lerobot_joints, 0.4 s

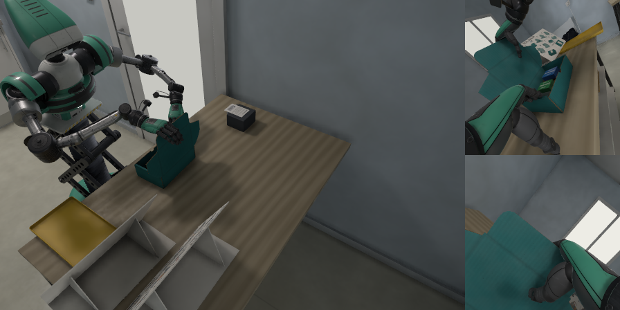R joints 78 33 -70 96 12 -64 68, 681 -72 1045, 56 1 -83, 82 2 56, 70, tips 15 4 124, 21 89 125, 4 90 126, -12 91 122, -27 92 108. L joints 43 54 -43 101 95 -46 -40, 527 135 888, 16 -30 -94, -46 82 -34, 96, tips 15 12 123, 21 -104 125, 4 -106 125, -13 -107 122, -28 -105 102. Torso joints 250. Base. Camera 1356 -885 1931, -32 65 -69, 90 43 -1
{"right_j1.pos": 78.2, "right_j2.pos": 32.8, "right_j3.pos": -70.4, "right_j4.pos": 95.9, "right_j5.pos": 12.2, "right_j6.pos": -63.7, "right_j7.pos": 67.5, "right_grip.pos": 73, "right_thumb_x.pos": 15.3, "right_thumb_y.pos": 4.1, "right_thumb_z.pos": 124.4, "right_index_x.pos": 21.0, "right_index_y.pos": 89.2, "right_index_z.pos": 125.4, "right_middle_x.pos": 4.2, "right_middle_y.pos": 89.7, "right_middle_z.pos": 125.7, "right_ring_x.pos": -12.1, "right_ring_y.pos": 90.6, "right_ring_z.pos": 121.6, "right_little_x.pos": -27.3, "right_little_y.pos": 91.7, "right_little_z.pos": 107.9, "left_j1.pos": 42.5, "left_j2.pos": 53.5, "left_j3.pos": -42.9, "left_j4.pos": 100.6, "left_j5.pos": 94.8, "left_j6.pos": -45.8, "left_j7.pos": -40.4, "left_grip.pos": 100, "left_thumb_x.pos": 14.8, "left_thumb_y.pos": 11.8, "left_thumb_z.pos": 123.0, "left_index_x.pos": 21.2, "left_index_y.pos": -104.3, "left_index_z.pos": 124.7, "left_middle_x.pos": 3.7, "left_middle_y.pos": -106.4, "left_middle_z.pos": 125.0, "left_ring_x.pos": -12.6, "left_ring_y.pos": -107.0, "left_ring_z.pos": 121.7, "left_little_x.pos": -28.4, "left_little_y.pos": -104.6, "left_little_z.pos": 102.1, "t1.pos": 249.5, "forward.pos": 0.0, "left.pos": 0.0, "turn_left.pos": 0.0}

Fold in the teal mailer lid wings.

{"right_j1.pos": 71.6, "right_j2.pos": 33.7, "right_j3.pos": -73.0, "right_j4.pos": 96.9, "right_j5.pos": -15.1, "right_j6.pos": -57.9, "right_j7.pos": 83.5, "right_grip.pos": 73, "right_thumb_x.pos": 15.4, "right_thumb_y.pos": 3.8, "right_thumb_z.pos": 124.3, "right_index_x.pos": 21.0, "right_index_y.pos": 88.9, "right_index_z.pos": 125.4, "right_middle_x.pos": 4.2, "right_middle_y.pos": 89.5, "right_middle_z.pos": 125.7, "right_ring_x.pos": -12.1, "right_ring_y.pos": 91.0, "right_ring_z.pos": 121.6, "right_little_x.pos": -27.7, "right_little_y.pos": 92.5, "right_little_z.pos": 108.0, "left_j1.pos": 42.0, "left_j2.pos": 52.8, "left_j3.pos": -43.2, "left_j4.pos": 99.5, "left_j5.pos": 94.8, "left_j6.pos": -45.5, "left_j7.pos": -41.5, "left_grip.pos": 100, "left_thumb_x.pos": 14.8, "left_thumb_y.pos": 11.9, "left_thumb_z.pos": 122.9, "left_index_x.pos": 21.2, "left_index_y.pos": -106.0, "left_index_z.pos": 124.5, "left_middle_x.pos": 3.8, "left_middle_y.pos": -106.4, "left_middle_z.pos": 125.1, "left_ring_x.pos": -12.5, "left_ring_y.pos": -106.9, "left_ring_z.pos": 121.7, "left_little_x.pos": -28.3, "left_little_y.pos": -104.0, "left_little_z.pos": 102.6, "t1.pos": 249.3, "forward.pos": 0.0, "left.pos": -0.1, "turn_left.pos": 0.0}
